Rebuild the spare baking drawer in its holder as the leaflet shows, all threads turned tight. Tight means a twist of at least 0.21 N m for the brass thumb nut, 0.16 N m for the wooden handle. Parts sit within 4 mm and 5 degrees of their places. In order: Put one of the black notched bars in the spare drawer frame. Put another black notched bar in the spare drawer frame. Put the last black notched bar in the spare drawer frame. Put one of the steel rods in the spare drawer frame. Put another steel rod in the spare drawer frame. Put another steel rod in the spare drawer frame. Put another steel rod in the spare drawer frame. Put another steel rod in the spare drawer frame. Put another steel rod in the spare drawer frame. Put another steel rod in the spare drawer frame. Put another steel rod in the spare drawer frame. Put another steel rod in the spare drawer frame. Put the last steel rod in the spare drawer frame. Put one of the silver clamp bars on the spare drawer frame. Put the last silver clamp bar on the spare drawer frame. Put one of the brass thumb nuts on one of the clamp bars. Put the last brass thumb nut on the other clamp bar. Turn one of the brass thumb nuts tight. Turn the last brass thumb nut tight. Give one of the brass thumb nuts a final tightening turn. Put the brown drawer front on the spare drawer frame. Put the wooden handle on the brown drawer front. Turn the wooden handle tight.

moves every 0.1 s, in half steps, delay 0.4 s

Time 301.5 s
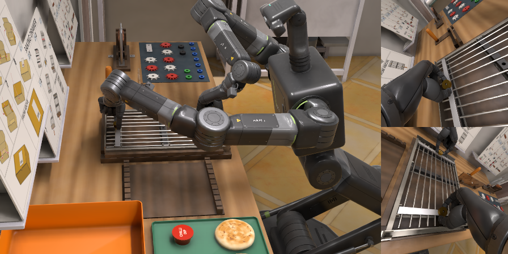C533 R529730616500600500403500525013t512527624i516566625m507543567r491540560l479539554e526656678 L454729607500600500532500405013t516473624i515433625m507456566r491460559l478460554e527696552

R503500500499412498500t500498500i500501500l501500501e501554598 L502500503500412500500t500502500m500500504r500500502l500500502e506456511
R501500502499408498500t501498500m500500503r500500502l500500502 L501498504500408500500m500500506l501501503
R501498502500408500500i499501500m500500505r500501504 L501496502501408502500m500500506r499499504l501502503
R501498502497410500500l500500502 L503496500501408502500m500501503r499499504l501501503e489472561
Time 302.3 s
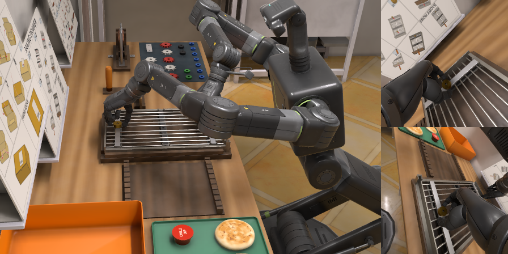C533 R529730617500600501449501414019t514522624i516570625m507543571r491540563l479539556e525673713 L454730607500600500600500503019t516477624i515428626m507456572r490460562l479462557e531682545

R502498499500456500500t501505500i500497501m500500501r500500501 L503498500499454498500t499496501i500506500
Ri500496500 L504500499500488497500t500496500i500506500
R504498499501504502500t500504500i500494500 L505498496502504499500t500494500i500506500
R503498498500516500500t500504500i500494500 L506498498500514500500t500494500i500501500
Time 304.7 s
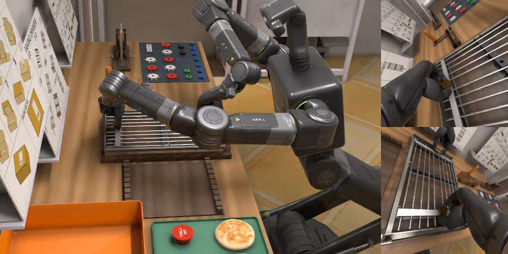C533 R529730616499600500406499534013t513526624i515566625m506544567r490540559l478540554e528654676 L454730607500600500523500403013t516472624i515433626m507456566r490459559l478460553e527696554

Ri500502500m500500505l501499503 Lm499500506
Rt500499500i500502500m500500506l501498503 Lm499500506r500500504l500500504
Rm500500505r500500502l501499503 L502498503m500500502r500500502l500500502
Rm500500502r500500502 Lm500500502r500500502l500500502
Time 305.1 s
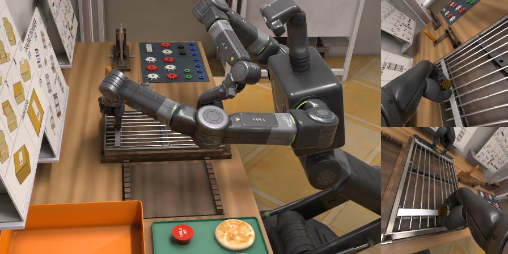C533 R529730616500600500406500534018t515524624i515569625m506544567r490540559l478540554e528654676 L454729607500600500523500403018t516476624i515430626m507456567r490460560l479460554e527696554

Rm500500501r500500502 Lr500500502
Rm500500501r500500502l500500501
R503498500500496500500r500500502l500500501 L503496500500494500500
R503498500500466500500r500500502l500500501 L503496500500466500500e509496460
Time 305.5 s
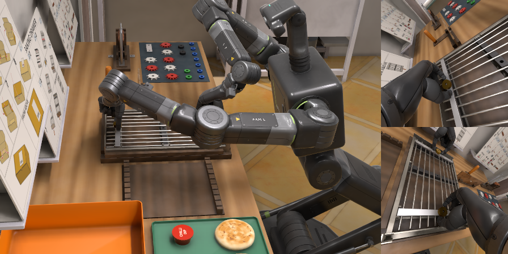C533 R529730616500600500406500534020t515523624i515571625m506544573r490540562l479539557e528654676 L454730607500600500523500403020t516478624i515428626m506457573r490460564l479461559e527696555

R503498500500434500500r500500502 L502498499500434500500
R501498502500416500500 L504498499501416502500
R501498502500412500500 L504498502501412502500
R501498502500410500500e495542601 L502496503500410500500e516458478
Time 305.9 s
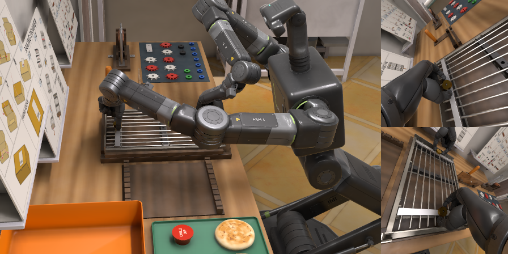C533 R529730616500600500405500531020t515523624i515571625m506543574r490540565l479539559e528655677 L454729607500600500527500404020t516478624i515428626m506457574r490460566l479461560e527696554

R501498502500412500500 L502498503500410500500
R501498502499410498500 L504496502500410500500
R501500502499408498500e506558589 L503498500503408500500e495458539
R501498502497408500500 L500496500501406502500
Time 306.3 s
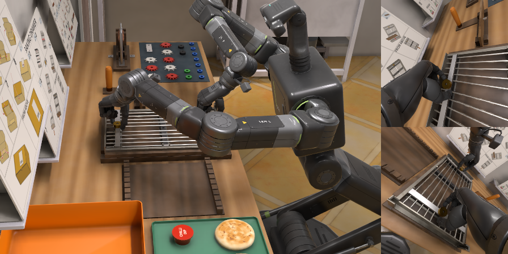C533 R529730616500600501404500472020t515523624i515571625m506544574r490540566l479539559e525660692 L454730607500600499576500435021t516478624i515428626m506457574r490460566l479461560e531692541

R503498500497410500500 L501496502500408500500
R500498500499414498500 L501496502500412500500
R499498498500414500500e479584509 L502498499500412500500e488492588
R500498497500412500500e469600489 L502498499500412500500t499499500i500503500
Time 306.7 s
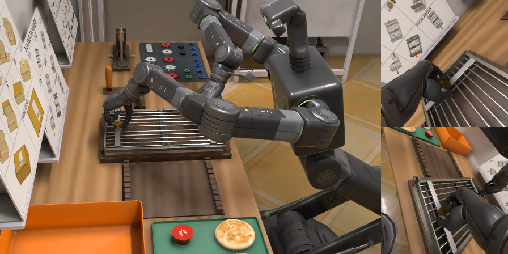C533 R529730616500600501441501419020t515523624i515571625m506544574r490540566l479539559e525670711 L454730607500600500600500494021t516478624i515428626m506457574r490460566l479461560e532683544

R502498499499438498500t501504500i500496500 L503498500499438498500t499495500i500507500e492514572
L506498501
R503498498501500502500t500504500 L506498498502500499500t500495500i500507499
R505498496501508502500t500503500i500496500 L506496498502508499500t500496500i500505499
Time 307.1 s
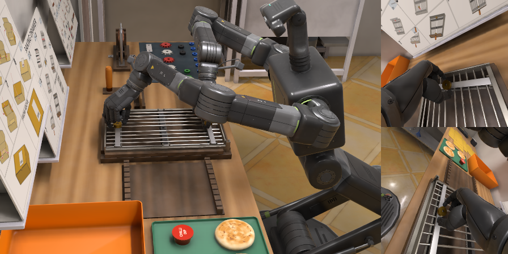C533 R529730617500600501500501400020t515523624i515571625m506544574r490540566l479539559e524683718 L454729607499600500583501555020t516478624i515428626m506457574r490460566l479461560e529679559

R504498499500530500500t500503500e510476510 L504498499500530500500t500496500i500502499
R503498500500562500500t500499500i499496500 L503500500500562500500t500496499i501507499
R502498499501582502500t501502500i500498500 L502498499500582500500t501492498i502512497m500500498r500500497l500499498
R503498498500588500500t501507498i501493498m500500498r500500498l500501499 L503500498500588500500t501489497i503516496m500500497l501500497e510512421
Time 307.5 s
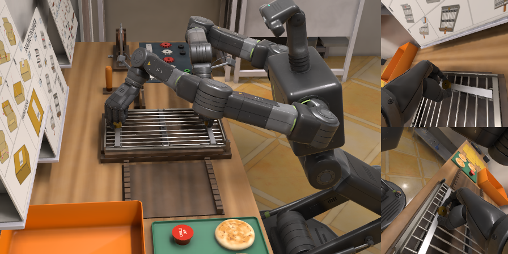C533 R529730617500600500518500402015t515526624i515568625m506544574r490540566l479539559e521691716 L454729607500600500573500569013t515473624i515434626m506457574r490460566l479461560e528680567

R502498499500588500500t501513497i502488497m500500497r500500497l501500497e506434472 L503498498500588500500t499488496i502516495m500500497r500500497l501499497
R502498499500588500500t501513496i502487496m500500497 L503498498502590499500t498487496m500500497r500500497l501499498
R502498499501594502500t501511498i501489497m500500497r500500497l501501497 L503498498502594499500i502515495m500500497r500500497l501500498
R502498499501596502500t501509498i501490497m500500497r500500497l501500497e492438412 L502498496503594500500m500500497r500500497l500500498
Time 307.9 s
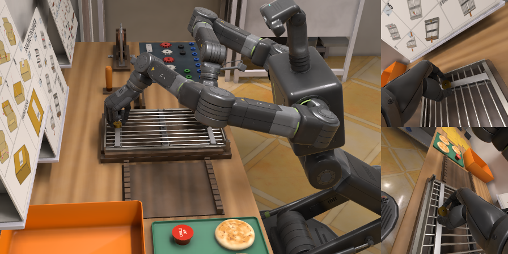C533 R529730617500600501473501404013t515527624i515566626m506544574r490540566l479539559e524684718 L454729608500600499595500531011t517472624i515435626m506457573r490460565l478461559e529680556

R502498499498594501500t501510498i501489497m500500497 L502498496503592500500m500500497r500500497l500500498
R502498499500594500500t502512497i502488497m500500497r500500497l500500498 L502498496500594500500
R502498499500592500500t502508498i501492498m500500497l500500498e504462398 L500498497500592500500m500500497r500499497l500499498
R502498499501592502500t502510498i501491498m500500497r500501497 L498498497500592500500
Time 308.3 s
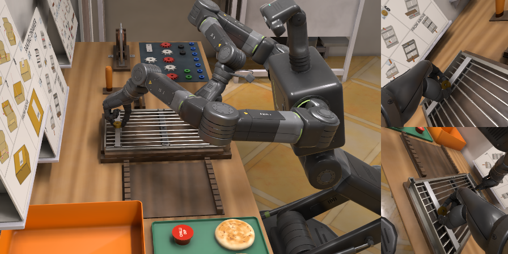C533 R529730617500600501421501439011t515529624i516565625m507544570r490540562l479540556e524671708 L455730608500600499594499467010t516471624i515436625m506457569r490460561l479460555e531685543

R502498499501584502500t501508498i500493498l500500499 L498498497502584499500t499491497i501510497r500500499l500500499
R502498499500556500500t500502500i500498500m500500501r500500501l500500501 L500498497503556500500t499497499i500503499m500500501r500501501l500501501
R502498499499518498500t500499500i501500500m500500502 L502498499501518502500t499500500i500499500m500500502
R503498500500468497500t501499500i501501500 L502496499500468500500t498501500i500499500r500500501e507492467
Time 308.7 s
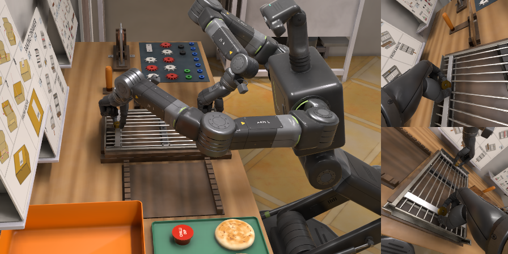C533 R529730617500600500400500501011t515528624i516564625m507544566r491540559l479539553e524661689 L455730608500600499554499416011t516472624i515436625m507457566r490459558l479459553e530694543

R503498500502430499500t501498500i500502500 L500496500499430498500t498502500i500498500
R503498500500414500500t501498500i500502500e492522587 L502498499500414500500t498502500i500498500
R503498500498408501500t500496500i500503500 L504498502500410500500t499504500i500497500
R503498500500406500500t500497500 L504496502501406502500t500503500i500496500m500500501r500500501l500500501
